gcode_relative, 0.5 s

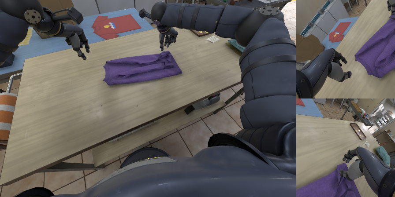R 665 -263 912, 0 0 -100, 63 -78 0, 31, tips 15 24 124, 24 70 125, 7 70 125, -10 40 66, -21 39 59. L 579 131 1002, 0 0 -100, -96 27 0, 18, tips 15 -24 125, 15 -70 126, 7 -44 75, -10 -40 66, -22 -39 60. Base. Head -15 58. Camera 117 -18 1295, 51 -14 -85, -26 -97 0

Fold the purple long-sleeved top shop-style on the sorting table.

T1 G91 G1 X5.4 Y3.0 Z-3.6 A-0.1 B-0.1 C-19.6 S31.0
